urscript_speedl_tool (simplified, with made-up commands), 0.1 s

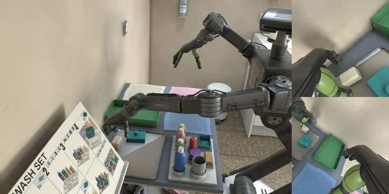R 206 475 1211, 0 100 0, -99 0 17, 96, tips 15 -12 123, 21 106 124, 4 106 125, -13 107 122, -28 104 102. L -128 738 1016, -2 100 0, 96 2 -26, 73, tips 15 -3 125, 24 -91 126, 6 -91 125, -10 -40 66, -21 -39 60. Base. Camera 818, 0 47 88, 100 -1 0

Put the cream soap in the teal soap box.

right: speedl(in_tool([0.000, 0.000, 0.000, 0.00, 0.00, 0.00]), a=5)
right: rq_move(0)
right: set_thumb([0.000, 0.000, 0.000])
right: set_index([0.000, 0.000, 0.000])
right: set_middle([0.000, 0.000, 0.000])
right: set_ring([0.000, 0.000, 0.000])
right: set_little([0.000, 0.000, 0.000])
left: speedl(in_tool([-0.001, -0.020, 0.046, 0.00, 0.00, 0.00]), a=5)
left: rq_move(75)
left: set_thumb([0.000, 0.049, -0.002])
left: set_index([-0.010, -0.061, -0.002])
left: set_middle([0.000, -0.065, 0.000])
left: set_ring([0.000, 0.000, 0.000])
left: set_little([0.000, 0.000, 0.000])
set_base([0.000, 0.000, 0.00])
